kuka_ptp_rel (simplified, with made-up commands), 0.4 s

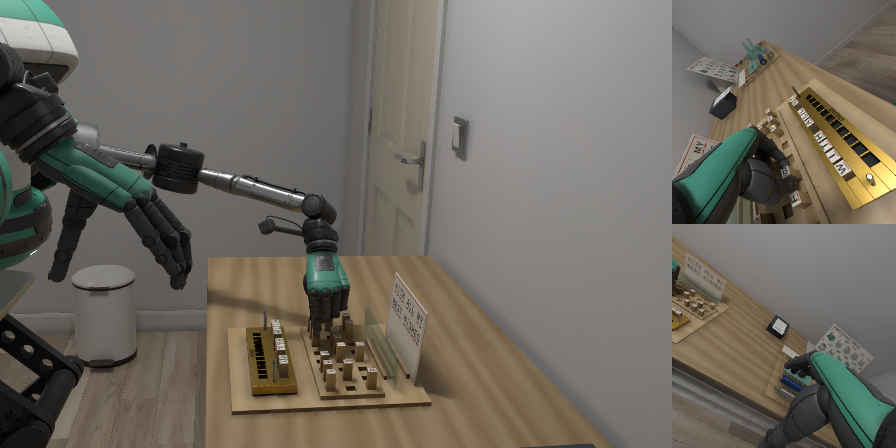R joints -35 70 87 117 90 -98 7, 338 -480 339, 0 0 -100, 100 0 0, 96, tips 15 -12 123, 21 106 124, 4 106 125, -13 107 122, -28 104 102. L joints 82 25 -83 61 110 -62 -60, 588 46 52, 0 0 -100, -7 100 0, 1, tips 15 -35 124, 16 -59 125, 6 -44 70, -10 -40 61, -21 -40 55. Torso joints 241. Base. Camera 470 -1180 579, 11 96 -26, 99 -11 4

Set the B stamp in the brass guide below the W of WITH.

R: PTP_REL {A1 0.10, A2 0.11, A3 0.17, A4 -0.06, A5 0.09, A6 -0.17, A7 0.04}
L: PTP_REL {A1 5.44, A2 7.91, A3 -4.42, A4 14.87, A5 -4.05, A6 7.38, A7 20.42}
L: GRIP(0.0)
L: SET_middle({middle_x 0.1, middle_y -0.2, middle_z -3.2})
L: SET_ring({ring_x 0.0, ring_y 0.0, ring_z -1.7})
L: SET_little({little_x -0.6, little_y -0.2, little_z -2.1})
SET_torso({t1 -1.0})
